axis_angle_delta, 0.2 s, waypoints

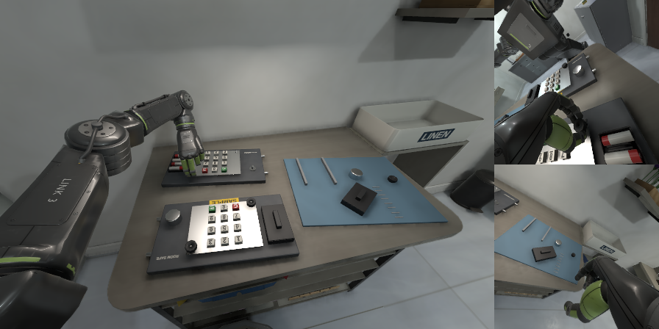R 351 -384 235, -1 0 -100, 100 0 -1, 28, tips 15 17 124, 15 77 125, 6 43 74, -10 40 66, -21 39 60. L 527 290 46, 0 -1 -100, 88 47 -1, 20, tips 15 -28 124, 24 -64 125, 6 -63 125, -10 -43 56, -22 -42 51. Base. Head 10 41. Camera 105 14 469, 75 14 -65, 18 -98 0

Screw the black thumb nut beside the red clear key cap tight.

right position: 0.0 0.0 0.0; gripper: 2.8; thumb: 0.0 0.0 0.0; middle: 0.0 0.0 0.0; ring: 0.0 0.0 0.0; little: 0.0 0.0 0.0
left position: 0.1 0.1 0.0; rotation: 0.07 0.02 1.00 7.5; gripper: 2.5; thumb: 0.0 0.3 0.0; index: 0.0 -0.4 0.0; middle: 0.0 -0.4 0.0; ring: 0.0 0.0 0.0; little: 0.0 0.0 0.0
base: 0.0 0.0 0.0
